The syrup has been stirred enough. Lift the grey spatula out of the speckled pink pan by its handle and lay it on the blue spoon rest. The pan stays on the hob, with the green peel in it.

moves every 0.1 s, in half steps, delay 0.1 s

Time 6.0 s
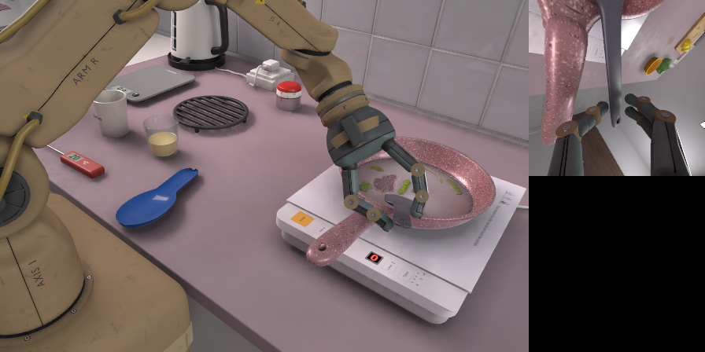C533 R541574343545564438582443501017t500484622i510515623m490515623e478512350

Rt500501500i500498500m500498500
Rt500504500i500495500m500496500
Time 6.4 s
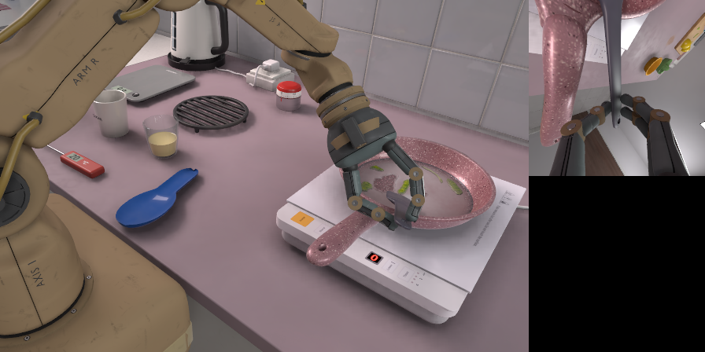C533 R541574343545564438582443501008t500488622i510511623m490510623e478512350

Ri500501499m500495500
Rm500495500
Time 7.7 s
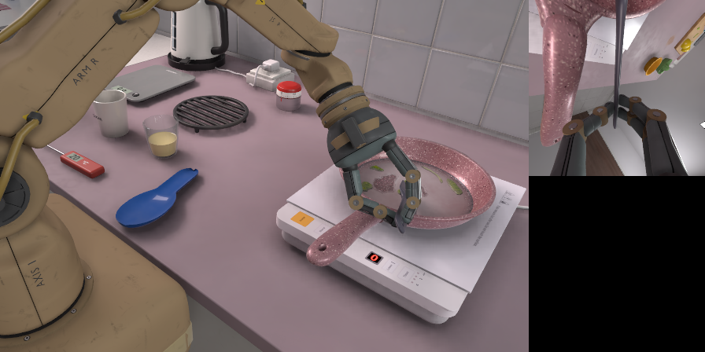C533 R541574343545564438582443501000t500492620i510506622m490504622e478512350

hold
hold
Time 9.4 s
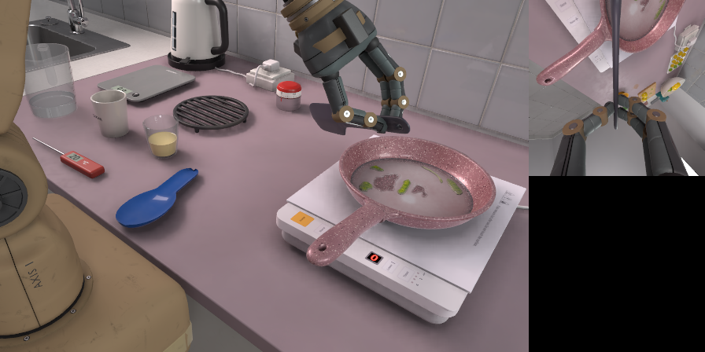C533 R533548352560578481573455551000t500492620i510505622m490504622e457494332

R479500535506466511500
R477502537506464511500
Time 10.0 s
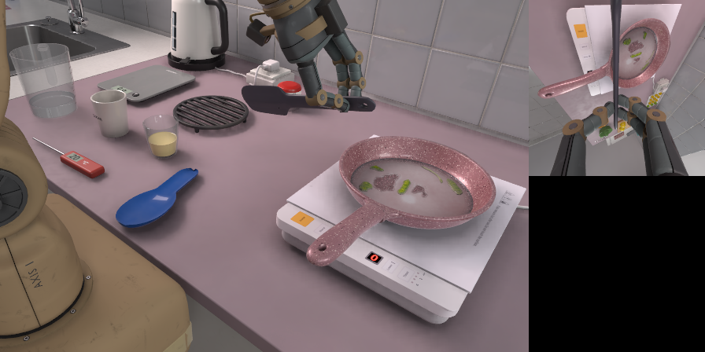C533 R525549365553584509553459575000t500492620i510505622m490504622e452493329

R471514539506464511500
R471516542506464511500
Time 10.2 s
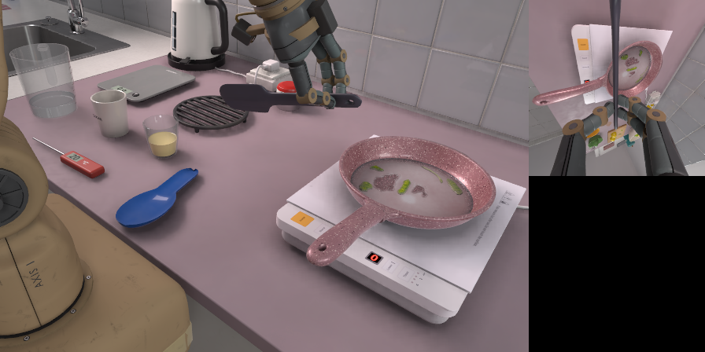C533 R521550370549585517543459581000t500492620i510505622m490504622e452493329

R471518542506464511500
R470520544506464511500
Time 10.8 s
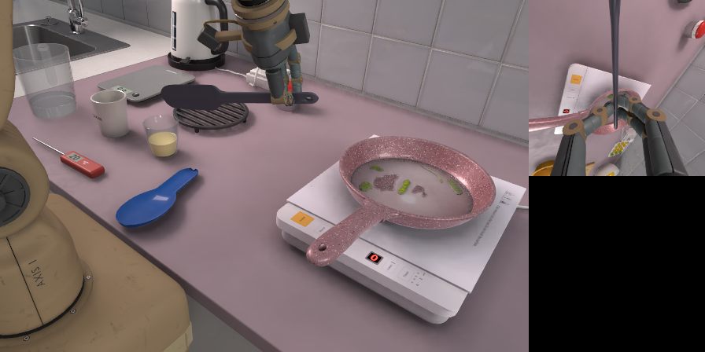C533 R510556385528589537513458590000t500492620i510505622m490504622e454493331

R466526545506464511500
R466528545507464510500
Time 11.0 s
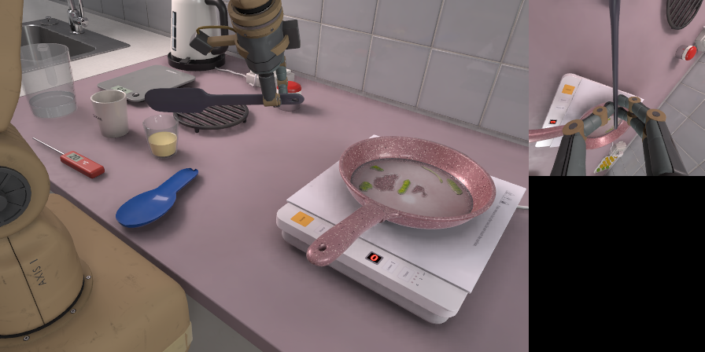C533 R505559390519589542502457590000t500492620i510505622m490504622e456494333

R464530544507464510500
R464532544506464511500
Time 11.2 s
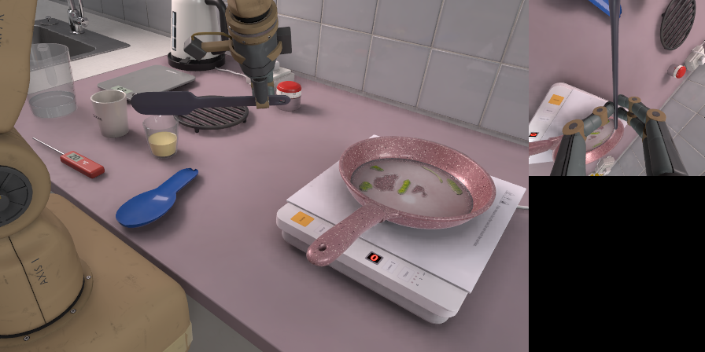C533 R501562395510588546491455589000t500492620i510505622m490504622e458495335

R464532544504464510500
R463534545504464510500
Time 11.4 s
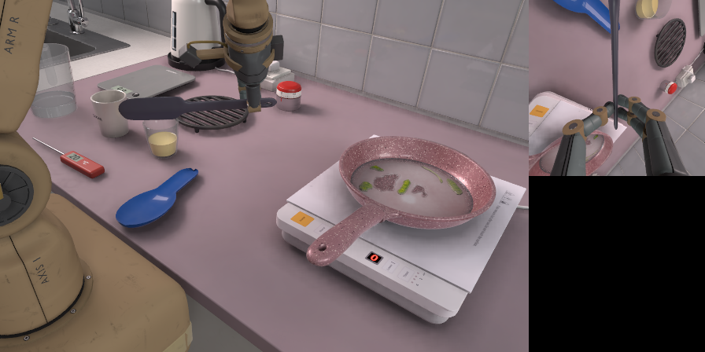C533 R497566400500588548481453586000t500492620i510505622m490504622e461497339

R464536544506466511500i500478485
R463538542506466511500
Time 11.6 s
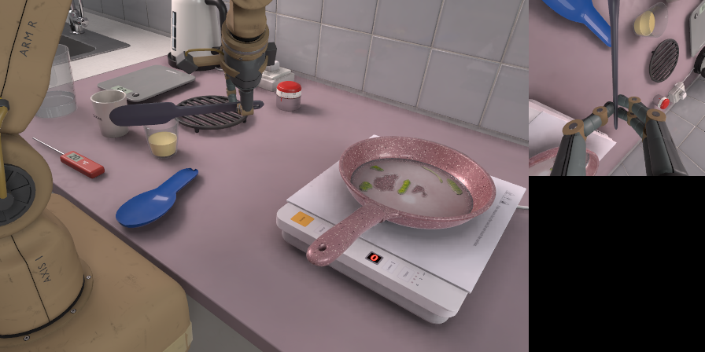C533 R492569405491587548471451582000t500492620i510505622m490504622e463499343

R463538542507464510500
R464540541506464509500
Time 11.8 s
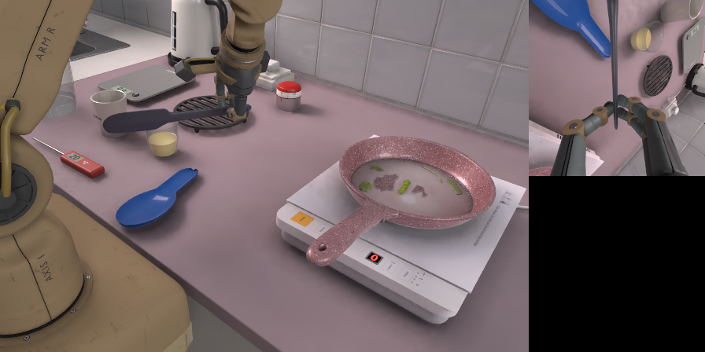C533 R487574410481586548463448577000t500492620i510505621m490504622e466502347

R466544539504466510500
R467546538506466511500
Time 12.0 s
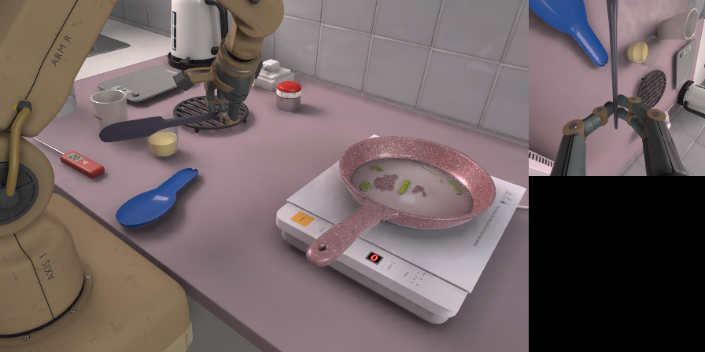C533 R483578415471584546454446570000t500491620i510505621m490504622e469506352

R470548535506466511500
R473550532506466509500
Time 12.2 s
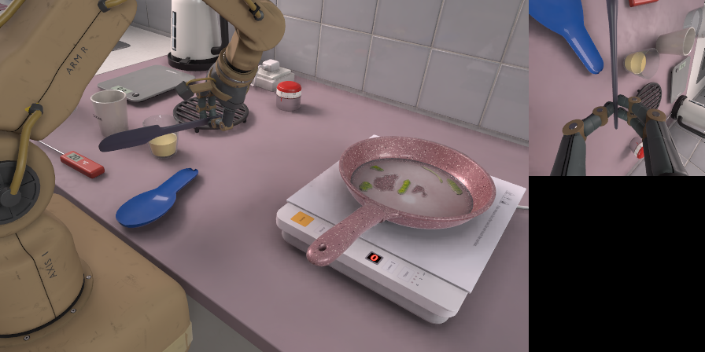C533 R479583419462582543447442563000t500491620i510505621m490504622e471512357

R477550525506468509500
R484546518504474507500
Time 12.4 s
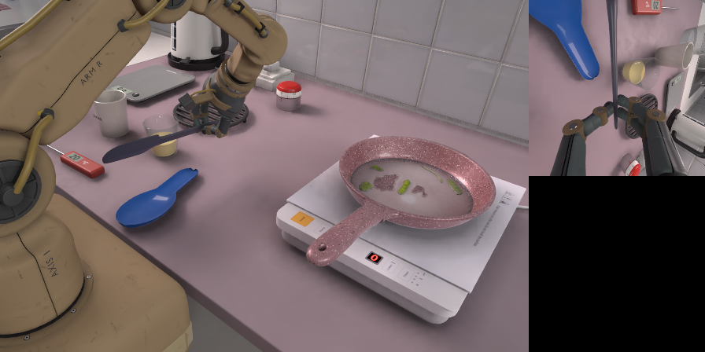C533 R475589423454580539442440554000t500491620i510505621m490504622e473520362

R493538510503480506500
R497530503501486504500
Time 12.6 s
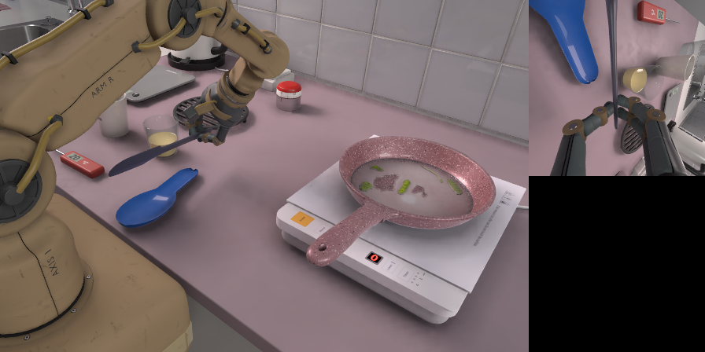C533 R473594425448578535438437547000t500491620i510505621m490504622e475527366

R500516500501494501500
hold
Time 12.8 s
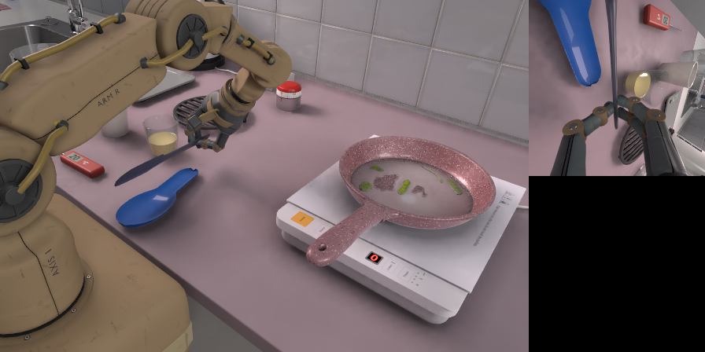C533 R472598426444577532436436543000t500491620i510505621m490504622e476533368

hold
Rt500521489i500477485
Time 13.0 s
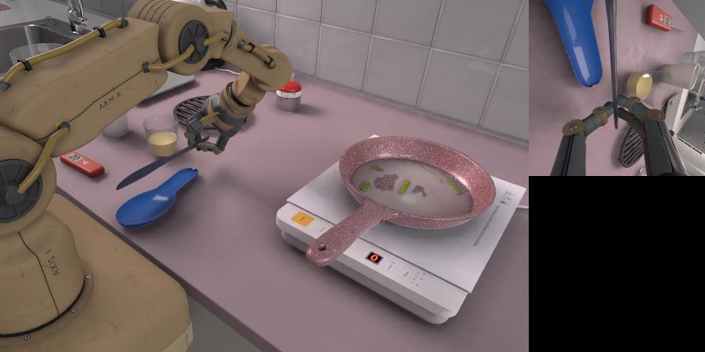C533 R472598426444576532436436542000t500491620i510505621m490504622e476533368

hold
R501504499500498500500
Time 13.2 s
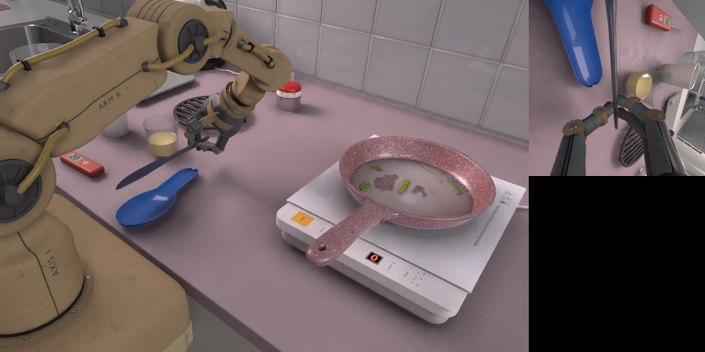C533 R472598426444576532436436542000t500491620i510505621m490504622e476533368

R500510497504496499500
R500520497506494497500
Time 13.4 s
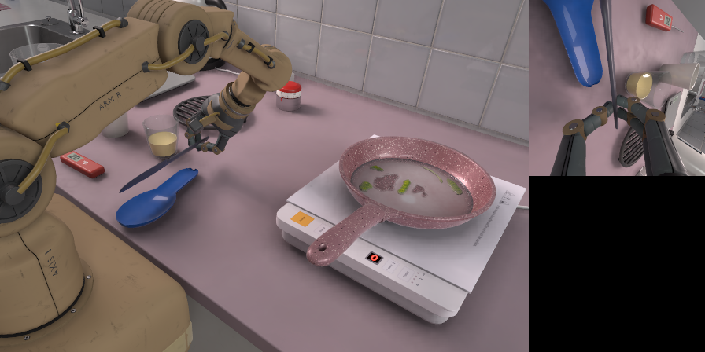C533 R472599426444576532436436542000t500491621i510504621m490504622e476534368

R500528497507494496500
R500528497
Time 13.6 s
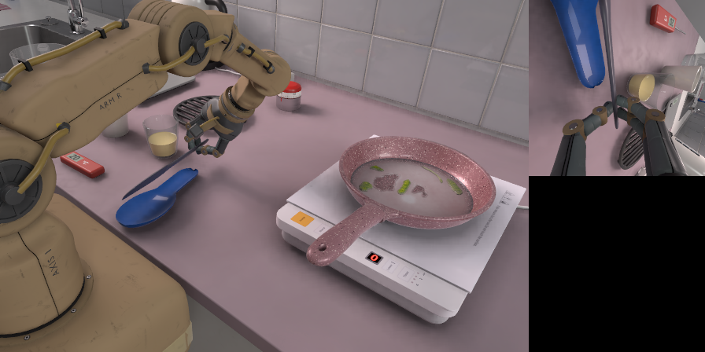C533 R472601426444576532434435539000t500491621i510504621m490504622e476534368

R500522497501498499500
R501514499
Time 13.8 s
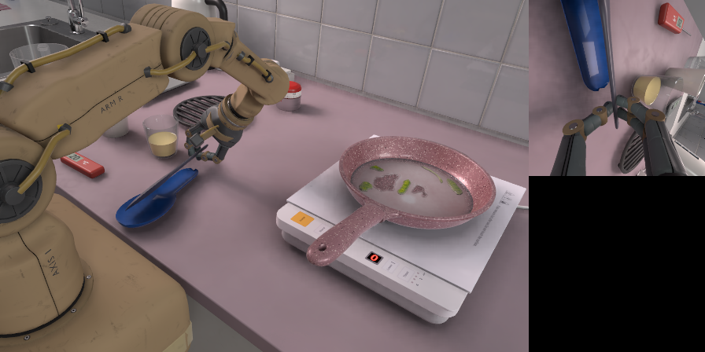C533 R472604425444576533433435536000t500491621i510504621m490504622e476535368

hold
hold
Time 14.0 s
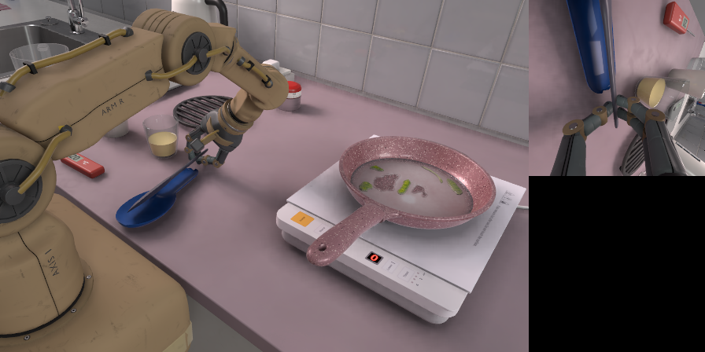C533 R472606425445576533433435536000t500491621i510504621m490504622e476537368

hold
hold
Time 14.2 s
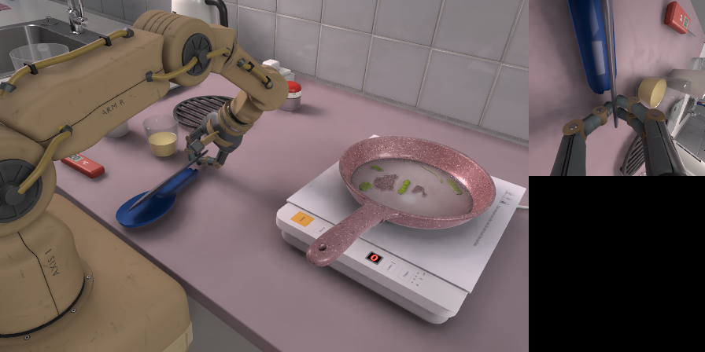C533 R472606425445576533433436536000t500491621i510504621m490503622e476537369

R501500499t500517492i500483490m500484491
Rt500506497i500494497m500494497
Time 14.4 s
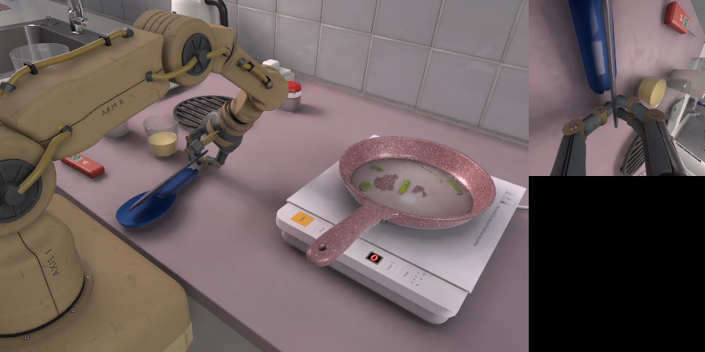C533 R472606425445576533433436536000t500491621i510504621m490503622e476537369

Rt500499500i500501500m500501500
Rt500499500i500501500m500501500
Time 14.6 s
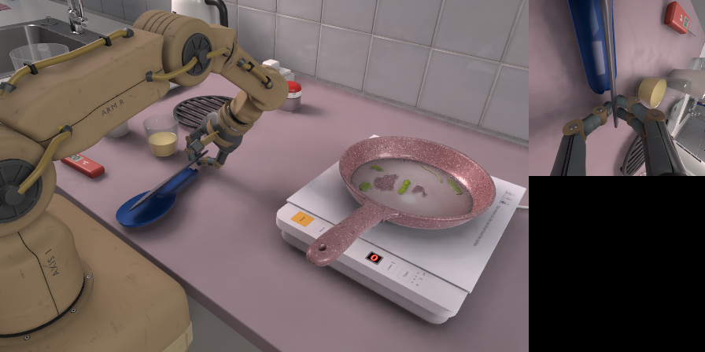C533 R472606425445576533433436536000t500490621i510504621m490504622e476537369

Rt500499500i500502500m500502500
Rt500499500i500502500m500502500
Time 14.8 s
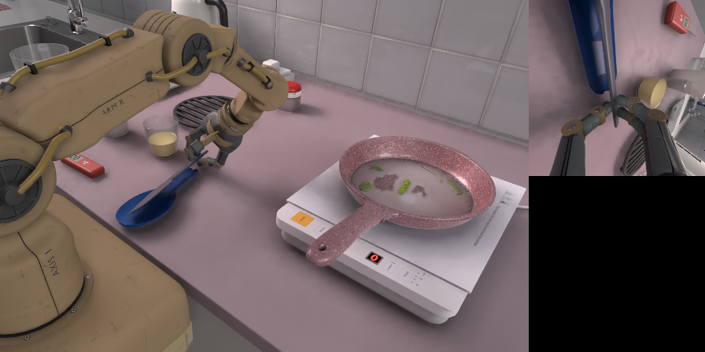C533 R472606425445576533433436536003t500488622i510505622m490505623e476537369

Rt500495499i500508500m500507499
Rt500487500i500514501m500517500
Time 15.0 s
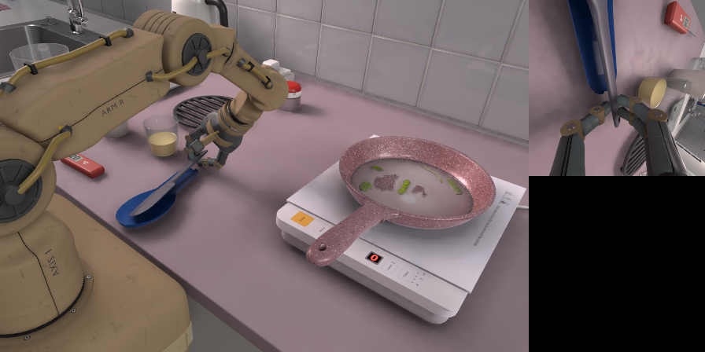C533 R472606425445576533433436536005t500487622i510506621m490507623e476537369

Rt500487500i500513501m500517500
Rt500492501m500510501
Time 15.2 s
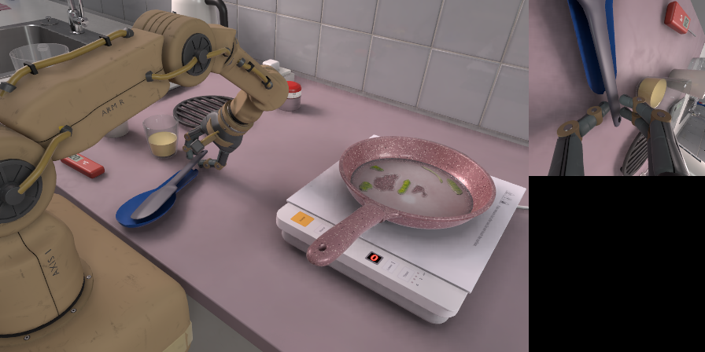C533 R472606425445576533433436536016t500482621i510512622m490512622e476537369

Rt500498501i500505501
Rt500498501
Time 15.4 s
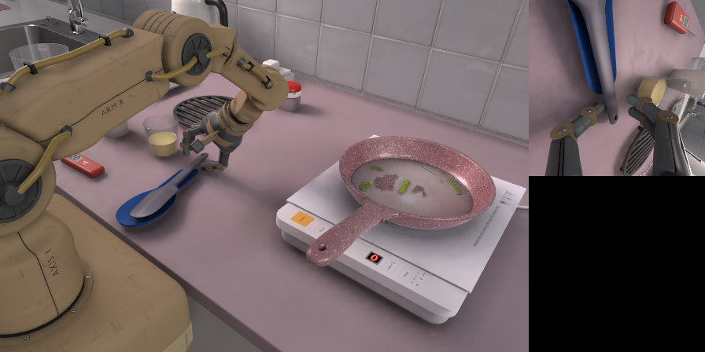C533 R472606425445576533433436536030t500477621i510519622m490522623e476537369

Rt500495500i500504500m500502500
R509496494t500494501
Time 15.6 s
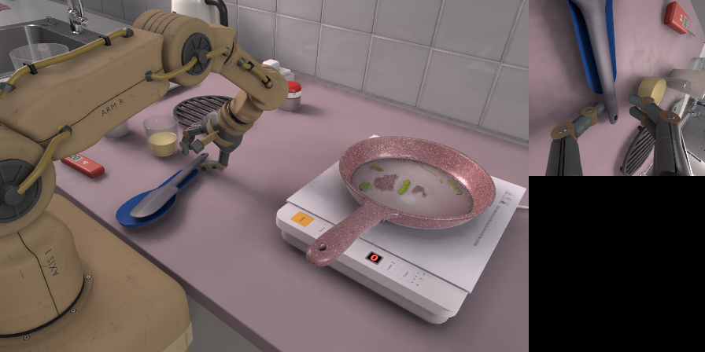C533 R472606425445576533432436536031t500477622i510521623m490523623e476537369

R516488490500502500500t500493501i500503500m500503500
R516476490t500488500i500508500m500507500
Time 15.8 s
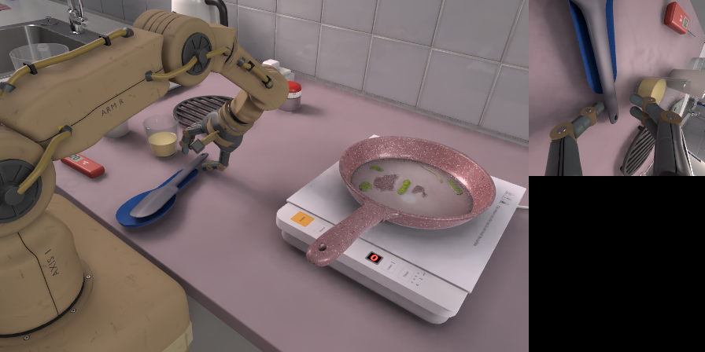C533 R472606425445576533432436536034t500475622i510523623m490524623e477536368

R513464493t500487499i500513500m500512500
R511454494t500486500i500516500m500516500
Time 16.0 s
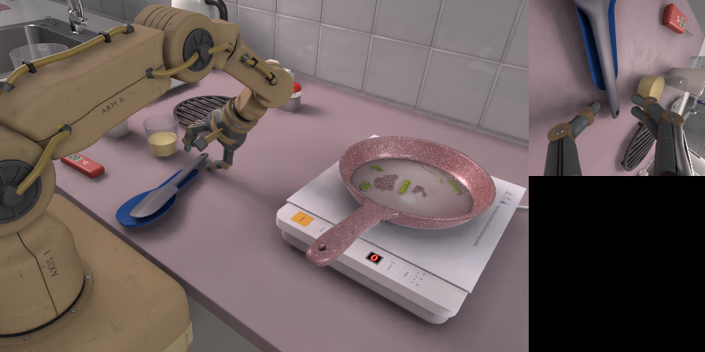C533 R474603424445576534433436537042t500469622i510526623m490526623e477534367

R507446496t500492500
R504440496
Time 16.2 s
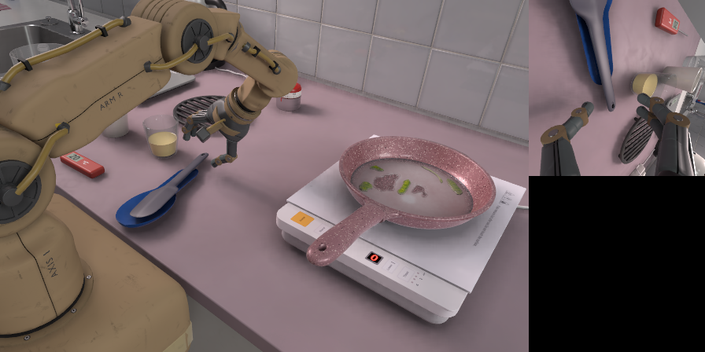C533 R475598423445577534433436537060t500461622i510535623m490535623e477532366

R503440497
R503446497
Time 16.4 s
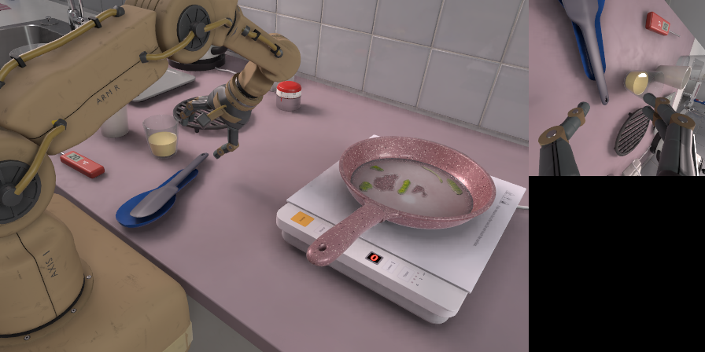C533 R476592423445577534433436537069t500457622i510540623m490541623e477528365

R503452497
R503460500
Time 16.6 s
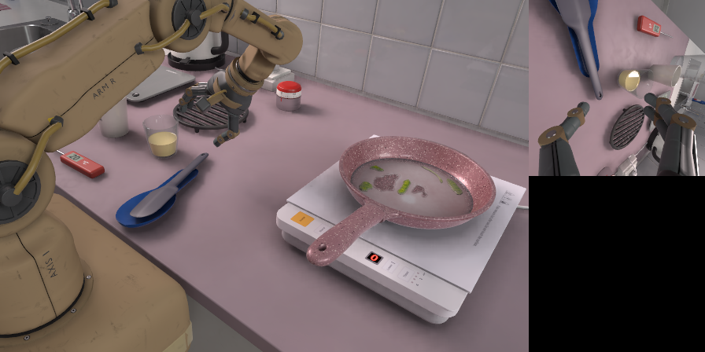C533 R476586423445577534433436537070t500457622i510541623m490541623e476525364

R503470500
R501482499
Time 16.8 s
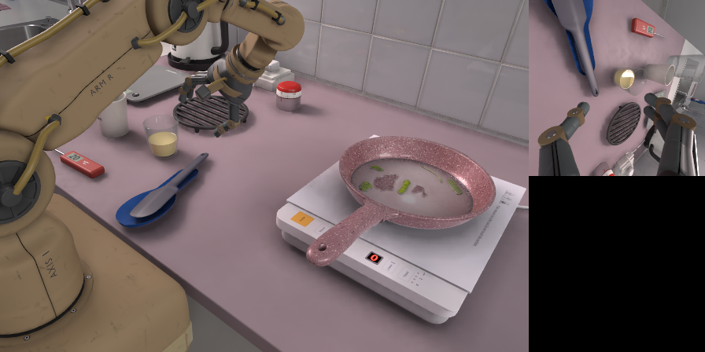C533 R476581423445577534433436537070t500457622i510541623m490542623e476524363

hold
hold
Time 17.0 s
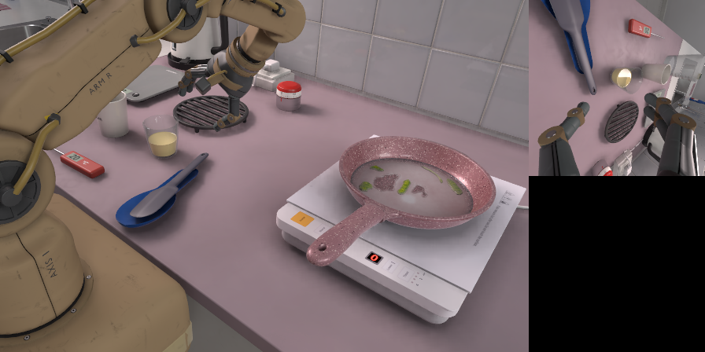C533 R476579423445577534433436537070t500457622i510541623m490542623e475523363

hold
hold
